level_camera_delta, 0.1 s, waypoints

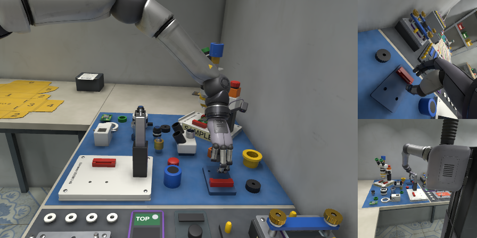R 130 347 499, -1 100 0, 7 0 -100, 33, tips 12 16 104, 20 62 105, 5 62 105, -9 34 55. Base. Camera 413, 3 42 91, 100 -7 0

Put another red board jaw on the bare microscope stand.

R507514485500500499500t500500500i500499500m500501500r500500500 B500500500
